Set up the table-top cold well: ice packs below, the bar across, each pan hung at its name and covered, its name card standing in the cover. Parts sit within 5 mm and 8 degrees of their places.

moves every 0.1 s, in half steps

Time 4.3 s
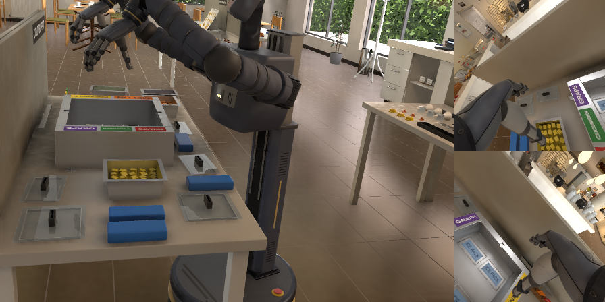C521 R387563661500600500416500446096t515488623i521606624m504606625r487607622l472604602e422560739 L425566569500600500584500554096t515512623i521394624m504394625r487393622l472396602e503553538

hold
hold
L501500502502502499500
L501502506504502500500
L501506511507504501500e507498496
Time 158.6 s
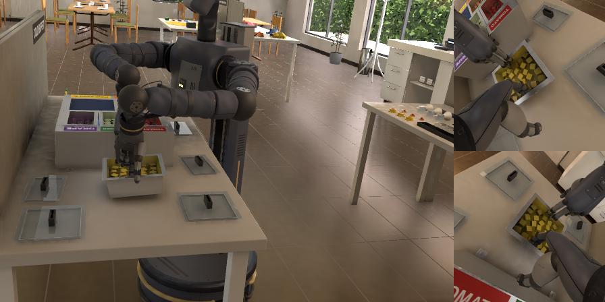C521 R440629580491594534524535410071t515509625i524595625m506596626r490540566l479539560e399574656 L453629529509593465523464410072t515491624i524404625m507404626r490460566l479461560e518582560

R495428516i499473499m499474497 L508424489i499525500m499525498e496460500
R488422520505498502500i499472499m499473496 L508416493495494498500i498527499m499527497
R479420529505494502500i498471498m499472495 L506416503495490498500i498528499m499529496
R461422546505484502500i498470498m499471495 L502418524495482498500i498530498m499530495
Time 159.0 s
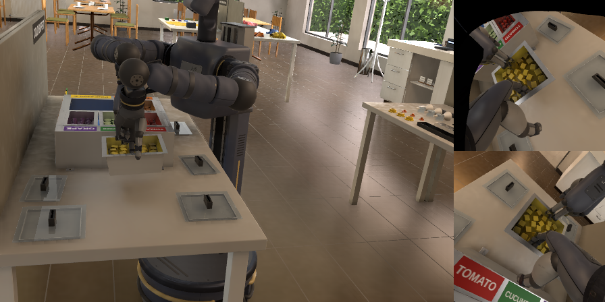C521 R438613581491594533526535410068t515509625i524592625m507593626r490540566l479539560e399566657 L452613531509594466525465410069t515491624i524406625m507406626r490460566l479461560e517574560

R444428564506476503500i498469497m499470494e452456546 L496426548495474498500i498531498m499531495
R427442576506472503500i498469497m499470494e442462556 L494438565494468497500i498531497m499531494
R421454581506468503500i498469497m499470494e439476560 L492452575494464497500i498531497m499531494
R415466582508466502500i498469496m499470494e438494565 L493464579495462498500i498531496m499531493
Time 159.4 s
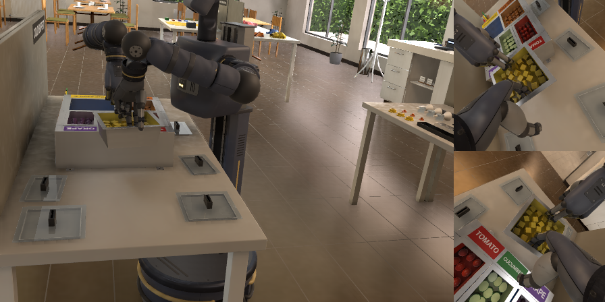C521 R426600592484594530543534416064t515509625i524588625m506588625r490540566l479539560e388559667 L449600548516593468542464417065t515491625i524411625m506411625r490460566l479461560e519570560

R412472581508464502500i498469496m500470493e440500566 L492472582496462497500i498531496m499530493
R410478582506464503500i498469495e445502566 L489476585495460496500i498531495m499530493
R409482583507464505500m499471492 L488480591495460496500m499530493
R408486582507464505500i497469495 L488484595495460496500i498530495
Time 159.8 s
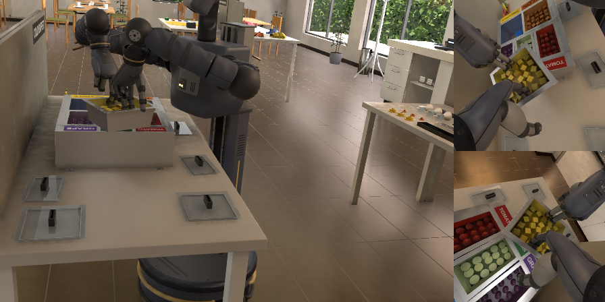C521 R411594606476594525564534431061t515509625i524586625m507586625r490540566l479539560e378560680 L444594570524593473562464431061t515490625i524415625m506414625r490460566l479461560e518567561

R408490579507464505500 L488488595497460495500e484478504
R409492576506464506500m500472493 L486492596497460495500e476472506
R408494574506466506500 L483492600497462495500i498529495e466470509
R410494573505466504500 L482494605497462495500
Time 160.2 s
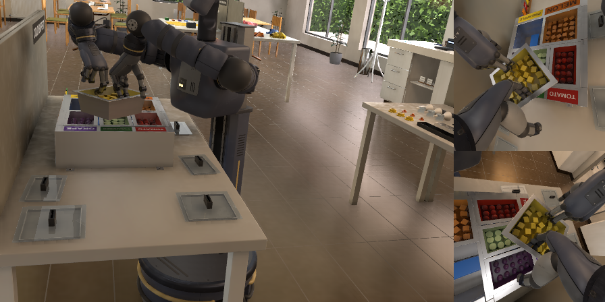C521 R397592619470594518580535451059t515509625i523584625m506584625r490540566l479539560e371562691 L438591593530593481579464450060t515490625i524416625m506416625r490460566l479461560e511562562

R412496573505466504500 L481496608497462495500
R413496570504464507500m499474493 L479498609497462495500
R416496568504464507500e482500555 L478500612499462494500e431456533
R420498566504466507500i498473495e485488560 L477500613499462494500
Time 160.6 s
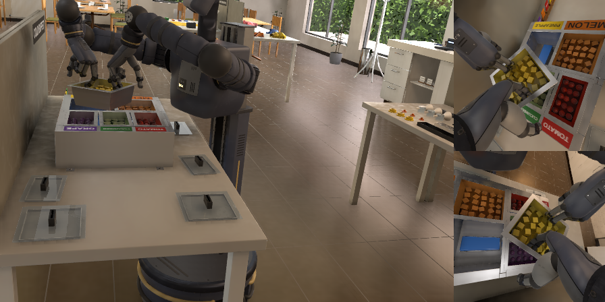C521 R383591631466594509590535474058t515509625i523583625m506583625r490540566l479539560e366565702 L429590618534594490590465473058t515490625i524417625m506417625r490460566l479461560e496554568

R420498566503466505500m499476494e489474560 L474502616499462494500i497527496m499525493
R421500565503466505500e492476561 L471504620499464494500
R425502563501466506500i498474495e494482560 L472506622499464494500m499524493
R429504563501466506500i498475495m500477494e497478558 L470508621499464494500i498526496
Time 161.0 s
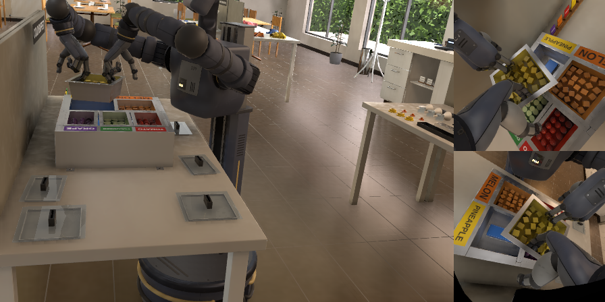C521 R372591643465594500594535500058t515509625i523582625m506582625r490540566l479539560e365560713 L419590643535594500594465499058t515490625i523418626m505418625r490460566l479461560e478544582

R432508559501466506500e499480557 L468514622501464493500i499525496m500523494
R438518554498470505500e497496549 L471522615501468493500m500522494
R445528546498474505500i499476496m499479495 L479532600500472496500i499524496
R458534527499484507500i499477496 L495538566500484496500
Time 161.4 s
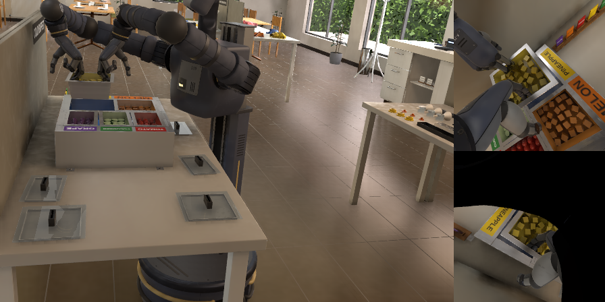C521 R363594655466594491591535522057t515509625i524582625m506582625r490540566l479539560e364560724 L409594665535593508591464522058t515490625i524418626m506418625r490460566l479461560e462539601

R473532508499494507500 L511538533502494495500i498523496m500521495
R482522496i498478496m499480495 L523528513
R484510495 Li498522496m500520495
R483502498i498479497m500481496 L524506510
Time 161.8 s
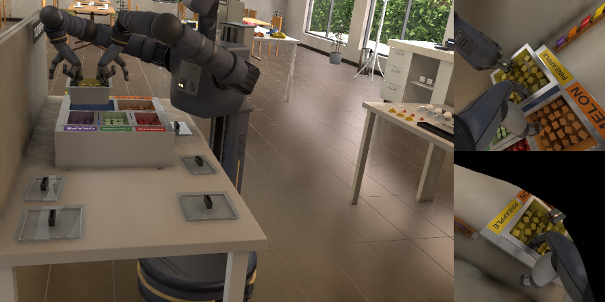C521 R362599656466594491590535525058t515509625i524582625m506582625r490540566l479539560e363562726 L407598668534593510590464525058t515490625i523418626m506418625r490460566l479461560e460541603

Lm500520495
Li499521496
Ri498479497m499482496 Lm499519495
hold
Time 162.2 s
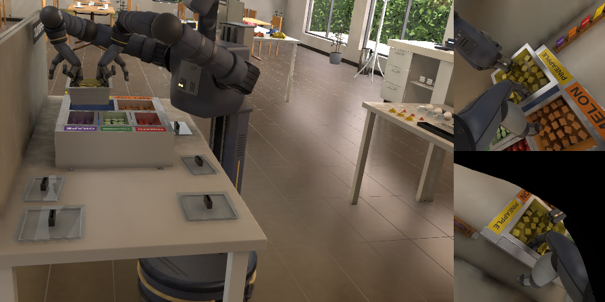C521 R361599656466594491590535525058t515509625i524583625m506583625r490540566l479539560e363562726 L407599668534593510590464525058t515490625i524418625m507417625r490460566l479461560e460541603

Ri498480497 Li498520497m499518496
Rm500482496 L522504511
R485502497m500483496 L523508513i498520497
R488510499496502509500 L525516512499504498500m499518496
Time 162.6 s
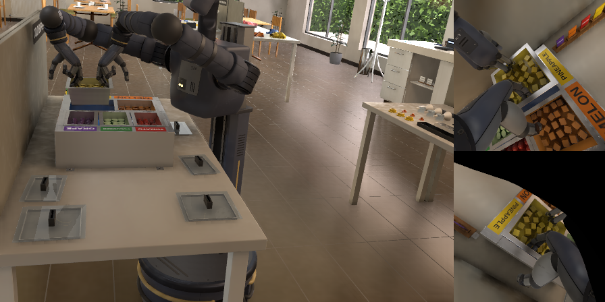C521 R361600656466594491590535525059t515509625i523583625m506583625r490540566l479539560e363562726 L407599668534593510590464525059t515490625i524417625m506417625r490460566l479461560e460541603

R488520499i499480498 L525526514i498520497
R487534500i499481498 L525540512501502497500
R483544498497504506500m500483497 L522552511i499519497m500517496
R482552496e498516508 L518560508i499519498
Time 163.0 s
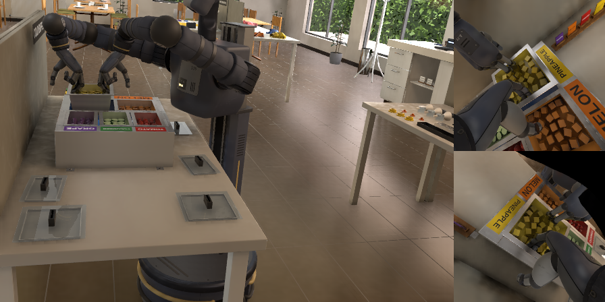C521 R362607657464593490590537524059t515509625i523584625m506584625r490540566l479539560e363566728 L408606669533594509591466525059t515490625i523417625m506417625r490460566l479461560e459543602

R483552498m500483497e497516504 L518562508
R485546497e497516504 L521556509e484540495
R485536497i499481498 L522544511m499517497e484548491
R485526497 L521534509i498519498e487542493
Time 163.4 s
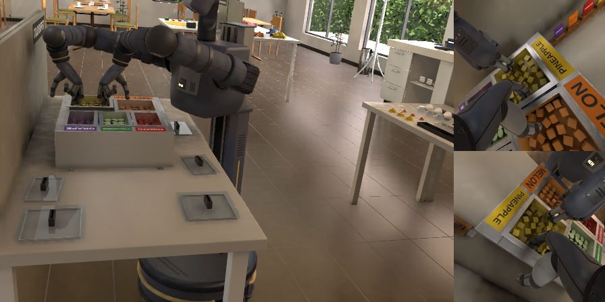C521 R362617657464593490590538524059t515509625i524584625m506584625r490540566l479539560e362569729 L408617669533594509591466525059t515490625i524416625m506416625r490460566l479461560e456551601

R485516497m500483496 L521524509e491532496
R485508497m500484496 L519516510e493528495
R485504497 L519510510i499519498m500517497e494522497
L521510509
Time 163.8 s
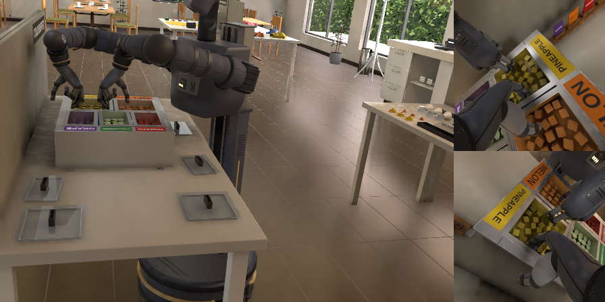C521 R362619657464593490590538524058t515509625i524583625m507583625r490540566l479539560e362570729 L408619669532594509591467525059t515490625i523417625m506416625r490460566l479461560e454556600

Li499518498m500516497
Ri499483498
Rm499486498
R485502497498500505500t500496500i499487499m499491499 L515508508t500504500i499513499m500511498
R489502497499500503500i498489499m499492499 L512506505500502496500i499512499m500510498
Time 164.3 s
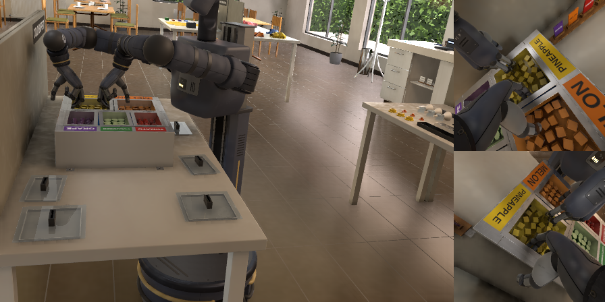C521 R362619657464593490590537524060t515508625i524583625m506583625r490540566l479539560e362570729 L408620669532594509591467525061t515492625i524417625m506417625r490460566l479461560e454557600

R495502498m500493499 L506502503501500497500i499511500m500509499
R500500500i499491500m500494499 L500500500502500499500i499510500m500508499
R505500502498500501500i499492500m500495499 L495500498500500500500t500501500i499508500m500506499
R510500501500500500500i500495500m500498500 L492500498i499506500m500504499
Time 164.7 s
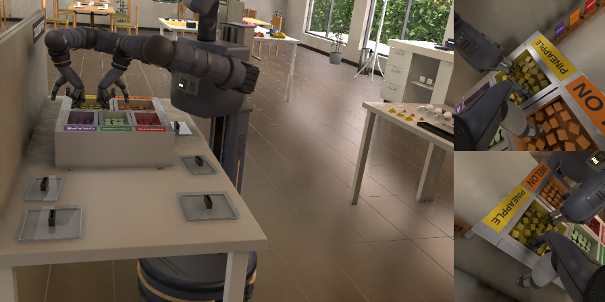C521 R363620658464593490590537524058t515506625i523579626m506579624r490540566l479539560e362570730 L407620668531595509591468525058t515494625i523422626m507421624r490460566l479461560e454557600

R511492503i500498500m500501500 L492492498i500502500m499500500
R507480501i500502500m500506501 L496480500i500498500m500494501
R502466499i500508500m500508501 L500464500i501493500m500491501
R500454500i501510500m500507501 L503454501i501490500m500492501
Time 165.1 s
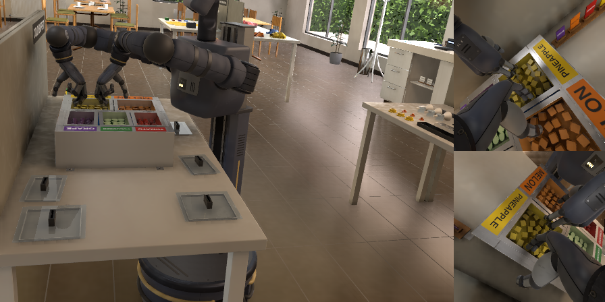C521 R364614658464593490590537524063t515506625i523582625m506586625r490540566l479539560e363569730 L406614668532594509591467525063t515495625i523419626m506415625r490460566l479461560e454555600

R500452500m500504500 L500454500i501492500
R502464499 L500464500i500495500
R500478500i500502500 L500480500m500499500
Ri500501500 L500492500
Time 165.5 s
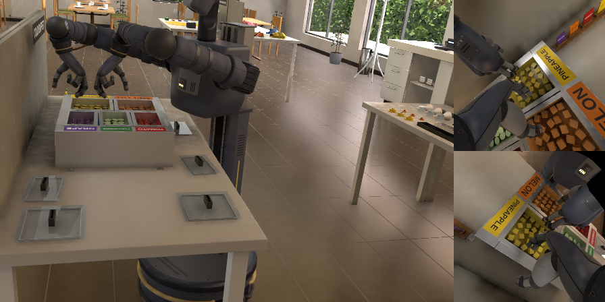C521 R364608658464593490590537524067t515505625i524588625m506588625r490540566l479539560e363566729 L406608668532594509591467525068t515495625i524412626m506412625r490460566l479461560e455552601

hold
hold
R500498504500510500500 L513500482t500493500i500506500m500508500
R501496511501524497500e502494517 L529500462499500503500t500488500i500510500m500512500
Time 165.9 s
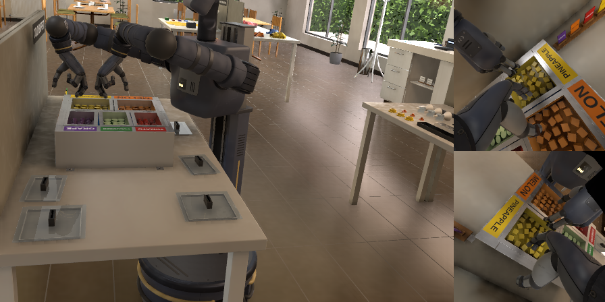C521 R364607659464593492591537519068t515505625i524588625m506588625r490540566l479539560e363566729 L407608666531595508591467525061t515491625i524415626m506416626r490460566l479461560e456552599

R502490520501538493500e503494530 L549502435500500504500t500489500i500510500m500512500e553496435
R502486529500550491500e504498541 L564502413499500507500t500490500i500511500m500512500e577496415
R500486534500558491500e506502549 L575504398498500508500t500490500i500513500m500511500e594504409
R498488535500562491500e509504554 L580504396497500506500t500491500i500506500m500506500e606512411
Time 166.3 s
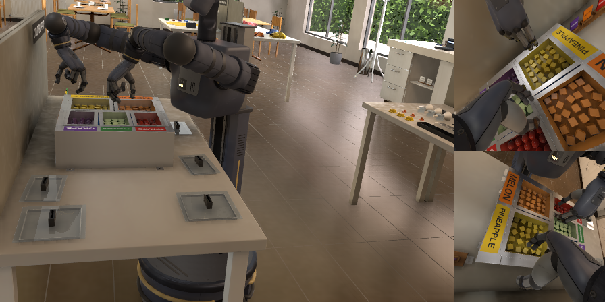C521 R364605665469595505594531483068t515505625i524588625m506588625r490540566l479539560e364566738 L421609647526596508593473526032t515478625i524430626m506431626r490460566l479461560e471552582

R498488535499562489500 L579506394498502505500t500497500i500505500m500504500e619516418
R497486536497562490500 L579506394498502505500t500496500
R499486537495562491500 L579508394497500506500t500496499i500505499m500504499r500500499l500500499
R500486538493562492500 L579508394497500506500t500498500i500501500m500500499r499500500l501500500
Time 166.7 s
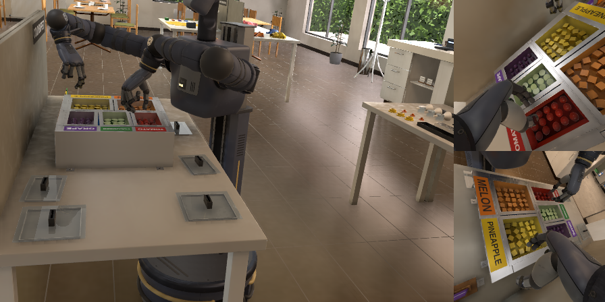C521 R365602673481597514578524442068t515505625i524588625m506588625r490540566l479539560e367567751 L438610624521598506594478525023t515473624i524435625m506435625r490460566l479461559e499557566

R499486539493562492500 L579508394497500506500m500499500r500500501l501500500
R497486540493562492500 L581508393497500506500i500499500r500500501l500500501
R499486539493562495500 L581510393497500506500e669542506
R499486539491562496500 L579510394497500506500e665544524
